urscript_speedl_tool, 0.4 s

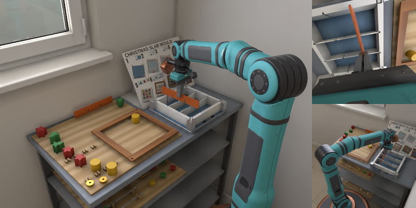R 119 640 1176, -1 100 -1, -68 -1 -73, 3. Camera 753, 0 51 86, 100 -1 0

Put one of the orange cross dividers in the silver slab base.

speedl(in_tool([0.014, -0.020, 0.025, 0.00, 0.00, 0.05]), a=5)
rq_move(255)
